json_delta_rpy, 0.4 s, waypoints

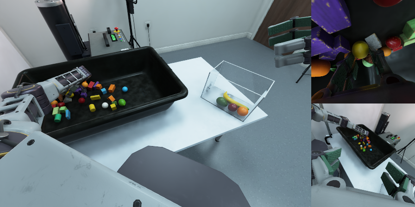R 510 -91 550, -1 85 -52, 100 -1 -4, 112. L 464 870 55, -28 69 -67, -92 -38 0, 42. Camera 97 34 705, 60 27 -75, 41 -91 0

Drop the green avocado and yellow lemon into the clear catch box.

{"right": {"position": {"x": -0.1, "y": -0.1, "z": 0.0}, "rotation": {"roll": 0.1, "pitch": -0.1, "yaw": 0.0}}, "left": {"position": {"x": -0.5, "y": -0.3, "z": 28.3}, "grip": 0.31}}
